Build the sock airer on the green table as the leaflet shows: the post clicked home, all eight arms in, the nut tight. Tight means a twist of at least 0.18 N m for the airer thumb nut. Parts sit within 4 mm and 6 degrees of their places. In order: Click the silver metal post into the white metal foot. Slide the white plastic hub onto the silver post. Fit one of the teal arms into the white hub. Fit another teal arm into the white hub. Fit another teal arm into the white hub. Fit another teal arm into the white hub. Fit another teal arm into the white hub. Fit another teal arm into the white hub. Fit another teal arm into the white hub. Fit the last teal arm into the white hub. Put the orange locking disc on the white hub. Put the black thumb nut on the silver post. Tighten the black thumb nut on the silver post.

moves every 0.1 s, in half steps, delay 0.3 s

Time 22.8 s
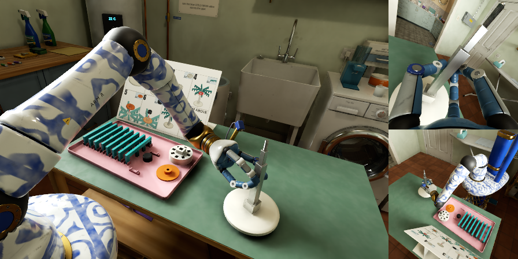C532 R542593344560501420420499440011t500477646i501507645m492507642e465529363

hold
hold
hold
hold
hold
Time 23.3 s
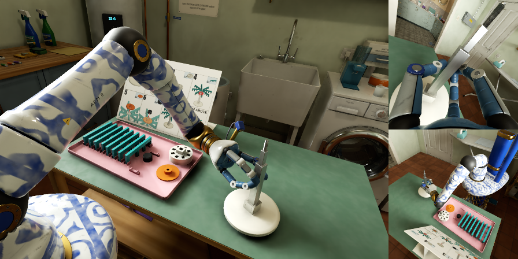C532 R542593344560501420420499440011t500477646i501507645m492507642e465529363

hold
hold
hold
hold
R499498499500500503500
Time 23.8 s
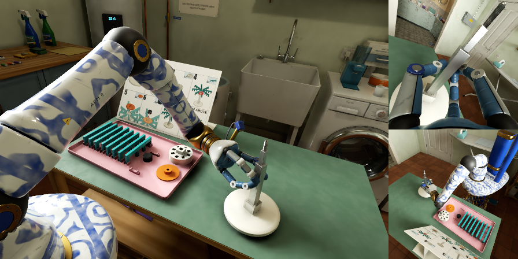C532 R542593344560501420420499440011t500477646i501507645m492507642e465529363

R500502500500500508500
R500506500500500511500
R500506500500500508500
R499508499
R499506499500500500500
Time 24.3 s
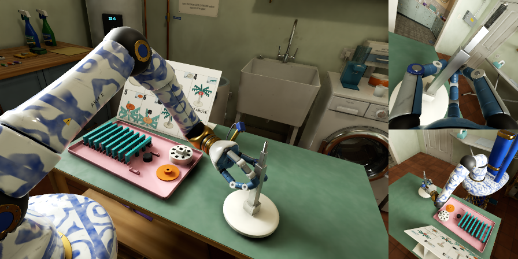C532 R542594344560503420420495440011t500477646i501507645m492507642e465529363

R499502499
hold
hold
R499504499501500501500t500516493i484488487m513491491
Rt500501500i499500500m501500500
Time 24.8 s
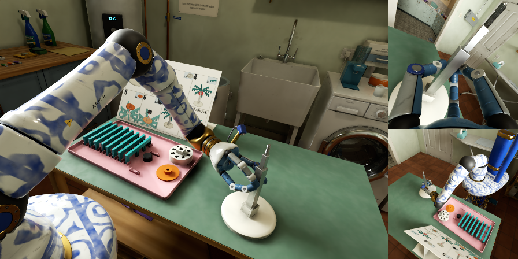C532 R543596344560504420420492440011t500477646i502507645m492506642e466530363

Rt500499500i500501500m499501500
R500502497i501501499m499501500
Rt500499499i501501499m499501500
R499502501t500499499i502501499m498501500
R488500514t500492500i512504501m490505502
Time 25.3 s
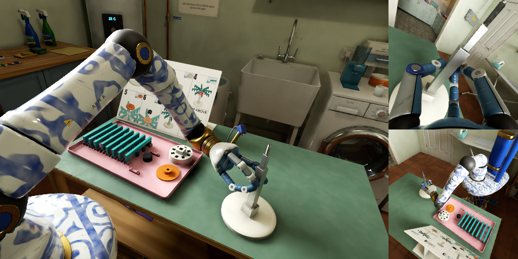C532 R543597345560505420421492440015t500474647i503508646m491507643e466530363

R477498531t500485500i523509501m484508503
R464498549504502504500t500482500i527511501m480510503
R453496561513504510500t500483500i525511501m479511502
R445496570531508520500t500484500i521510500m480511501
R440500574546512531500t500484500i518509500m482510500
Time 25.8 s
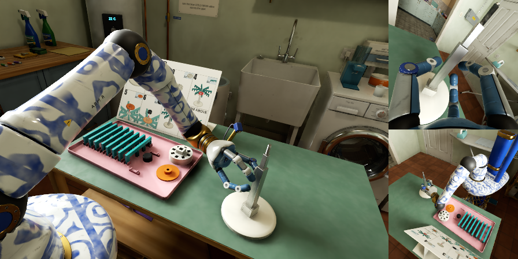C532 R540597348560505420420492440041t500463647i519514646m479513645e465530364

R440506574556514535500t500491500
R442510572560516537500t500497500
R442512572561516535500t500502500
R442512572561514535500t500503500
R442514572562514532500t500503500
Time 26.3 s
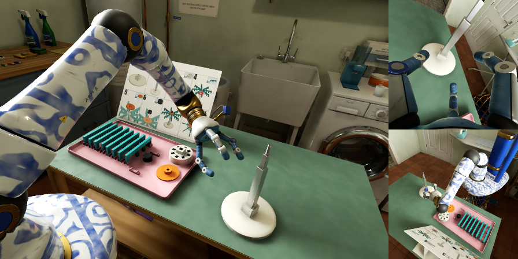C532 R524598367547545424417493444096t500440647i547527647m453527646e462522360

R442514569563514531500
R442516569564516530500
R442516569566516528500
R445516567563514525500
R451516558555512522500
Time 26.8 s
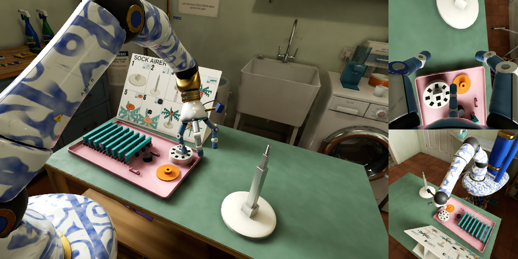C532 R508603387520588458412497452096t500444647i548528647m452528646e465510350

R468524539536508515500
R485530519521506508500
R494522506
R499508499
R500500500501500501500
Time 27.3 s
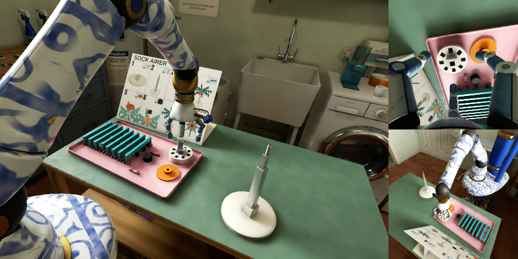C532 R496609402501600498408500460096t500444647i548528647m452528646e468503340

hold
R501500499
hold
hold
hold
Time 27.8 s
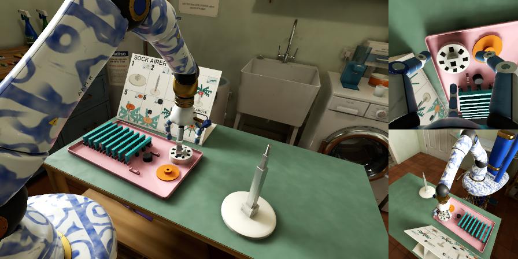C532 R495611402500600501408500461096t500444647i548528647m452528646e470504339

R497514500
R496528501
R497538503499502499500
R499540501t500502500i497499500m503498501
R499536499t500504500i496498500m505497501
R499530499t500504500i496498500m505497500
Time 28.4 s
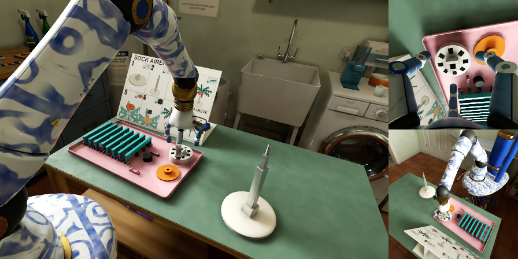C532 R495615403500600500408500461096t500444647i548528647m452528646e470505340

R499516499t500503500i496497500m504497500
R500506500t500503500i496497500m504497500
Rt500504500i496497500m504497500
Rt500505500i496498500m504498500
Rt500501500i499500500m501500500
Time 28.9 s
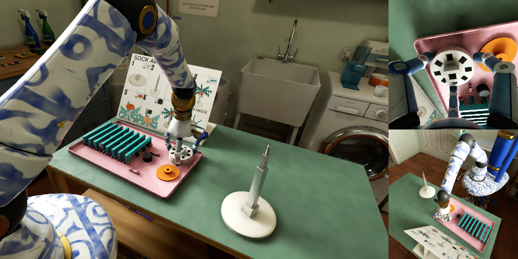C532 R495622403500600500408500461085t500448647i544525647m457524647e472509344

Rt500506500i491495499m509495499
Rt500513498i482490497m518490496
Rt500518497i477487495m523486494
Rm522487494
hold
R500496500
R500478500
R501458499
R509434492500502500500
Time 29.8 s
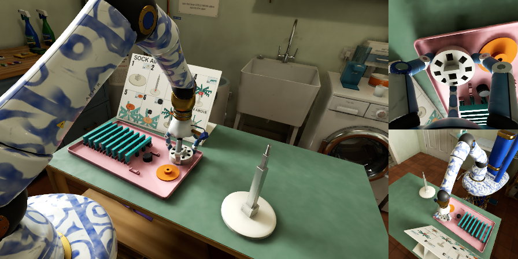C532 R495622403500600500408500461078t500452647i540523647m460523646e472509344

R519418479500506500500
R533408460499510501500
R548406443499516501500
R558406436500518500500
R559406432500518500500e481466449
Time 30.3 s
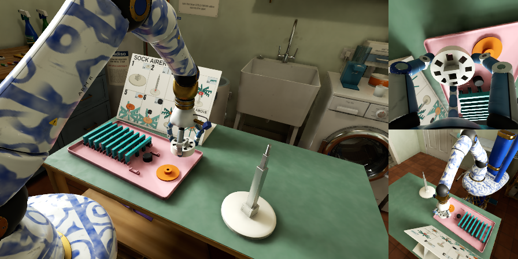C532 R497609401500600500407501463078t500452647i540523647m460523646e469503338

R558406433499518501500
R558404433499518501500
R561408433497518500500
R562410432499520499500
R562414429500520500500
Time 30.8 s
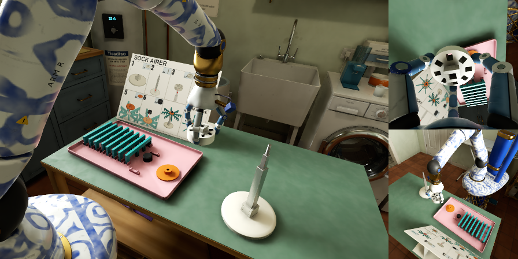C532 R510585384500600500403500478078t500452647i540523647m460523646e466493324

R564418425499520501500
R571430421499518501500
R574444418499520499500
R575470414499518499500
R568496421499516501500
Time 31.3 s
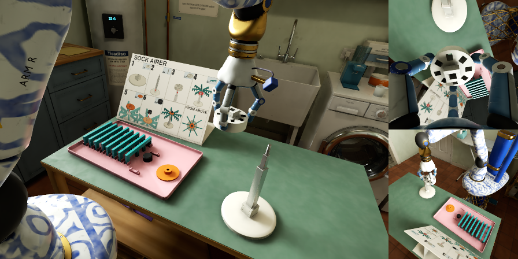C532 R527562366500600500400500495078t500452647i540523647m460523646e465489315

R546520447499510501500
R520532475
R504524493
hold
hold
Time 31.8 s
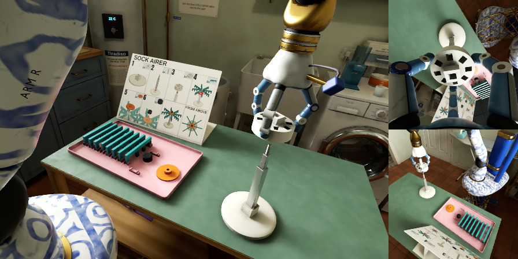C532 R543555348499600500400499509078t500452647i540523647m460523646e472492310

hold
hold
hold
hold
hold
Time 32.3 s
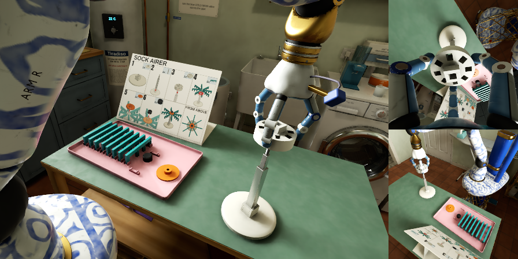C532 R545559346500600500400500510078t500452647i540523647m460523646e473492310

hold
R497508503499502499500
R494516506
R496520507499502499500
R497520503
R500524500
R501526499
R500526500
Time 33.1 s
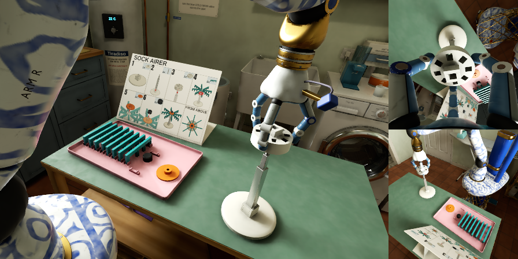C532 R544562347500600499401500511078t500452647i540523647m460523646e472492311

R500520500
R499514499
R500510500
R500512500
R500512500
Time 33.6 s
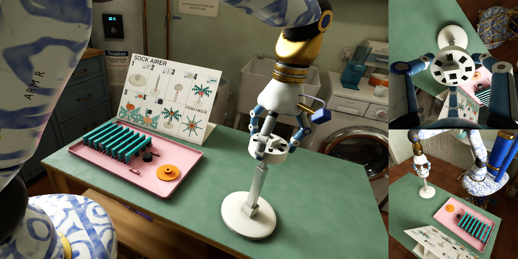C532 R544568347500600499401500511078t500452647i540523647m460523646e473492311

hold
R499504501
hold
hold
R500510500i478489494m520487495
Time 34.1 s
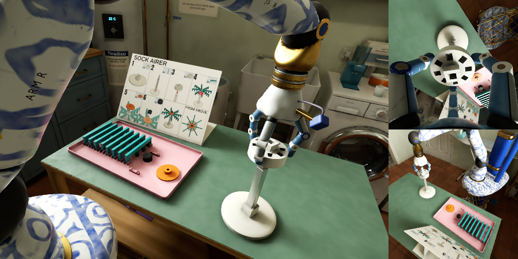C532 R544571347500600498401501511078t500451647i541523647m461523646e473493311

R500520500
R500528500
R499528501
R499524501
R499518501
R499514501
